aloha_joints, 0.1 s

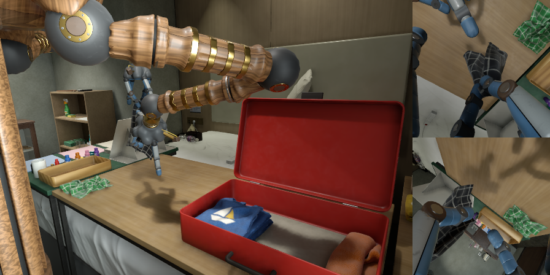R joints 36 82 -118 139 14 -50 -27, 484 116 234, 39 68 -62, -90 42 -10, 40, tips 0 -30 179, 145 0 159, 0 30 179, -145 0 159. L joints 60 102 -86 122 102 -86 53, 568 256 388, 0 0 -100, -99 15 0, 0, tips 0 11 182, 116 0 177, -1 -7 182, -115 0 177. Torso joints 396. Base. Camera -184 -768 502, 75 63 -23, 64 -77 -4
[1.053, 1.779, -1.509, 2.133, 1.778, -1.508, 0.928, 0.00, 0.000, 0.011, 0.182, 0.116, 0.000, 0.177, -0.001, -0.007, 0.182, -0.115, 0.000, 0.177, 0.632, 1.425, -2.059, 2.430, 0.243, -0.879, -0.477, 0.20, 0.000, -0.030, 0.179, 0.145, 0.000, 0.159, 0.000, 0.030, 0.179, -0.145, 0.000, 0.159, 0.396, 0.000, 0.000, 0.000]

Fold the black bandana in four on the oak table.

[1.053, 1.780, -1.509, 2.132, 1.778, -1.508, 0.927, 0.00, 0.000, -0.013, 0.168, 0.116, 0.000, 0.177, 0.000, 0.023, 0.164, -0.115, 0.000, 0.177, 0.646, 1.402, -2.076, 2.400, 0.182, -0.798, -0.505, 0.21, 0.000, -0.030, 0.179, 0.147, 0.000, 0.157, 0.000, 0.030, 0.179, -0.147, 0.000, 0.157, 0.396, 0.000, 0.000, 0.000]
